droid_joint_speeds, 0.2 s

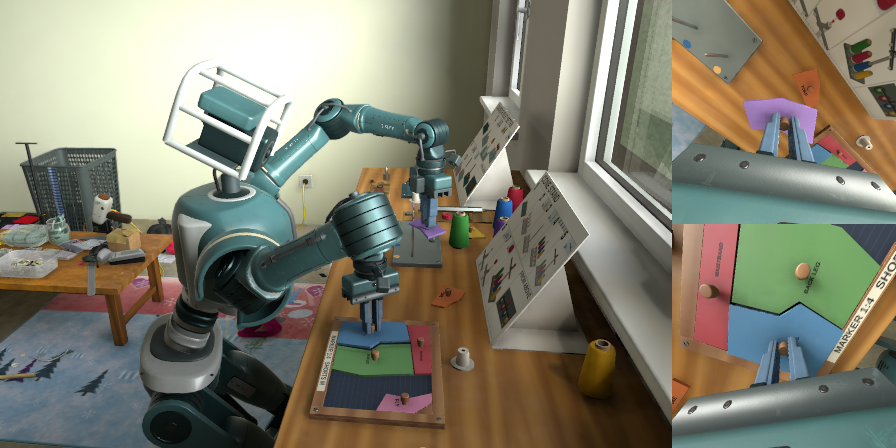R joints -46 142 54 136 -70 66 -26, 301 -152 34, 2 -5 -100, -95 -31 0, 13. L joints 129 13 -114 77 -50 88 -110, 480 47 183, 0 0 -100, 27 -96 0, 13. Torso joints 252. Base. Camera 87 -1154 676, 13 92 -37, 99 -15 -2

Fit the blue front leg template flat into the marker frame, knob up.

[-0.04, -0.11, -0.03, 0.01, -0.02, -0.06, -0.07, 1.00, 0.00, 0.00, 0.00, 0.00, 0.00, 0.00, 0.00, 1.00, 0.000, 0.000, 0.000, 0.00]
